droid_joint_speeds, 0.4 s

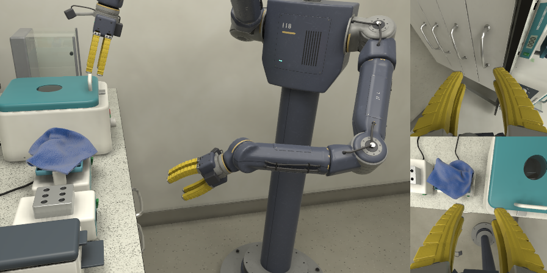R joints 120 -19 115 87 45 75 147, 672 -439 436, 21 -19 -96, -74 -67 -3, 61. L joints 50 12 -73 83 -131 40 -97, 618 -191 96, 28 -79 -54, 39 -43 82, 61. Camera 1481 340 729, -81 -41 -42, -47 88 4

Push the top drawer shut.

done
